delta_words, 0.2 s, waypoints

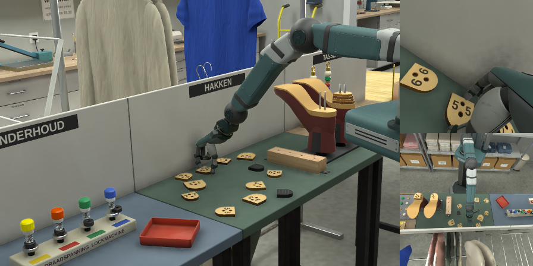R -5 625 1745, -8 99 -7, -66 0 75, 34, tips 15 12 124, 15 79 125, 7 44 68. Base. Camera 1440, -1 28 96, 100 4 0

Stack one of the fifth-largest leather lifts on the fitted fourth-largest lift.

R up 1 near 1 tipaway 0 close 3t501501500i500498500m500500500 B500500500
